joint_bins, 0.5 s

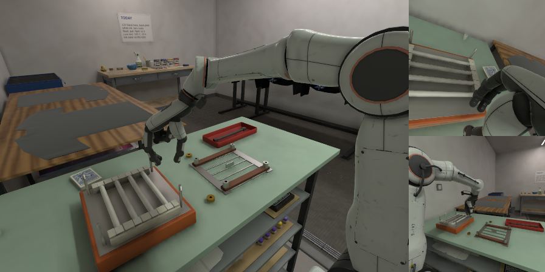R joints 1 5 96 14 71 -87, 600 110 122, -1 -1 -100, 59 81 -2, 38, tips 21 36 177, 34 96 178, 9 97 178, -14 57 94, -30 55 85. Torso joints 351. Base. Camera 57 355 468, 73 -53 -42, -60 -80 -2

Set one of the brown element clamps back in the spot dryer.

157 125 137 125 95 181 73 128 128 128 128 128 128 128 128 128 128 128 128 128 128 128 128 128 128 128
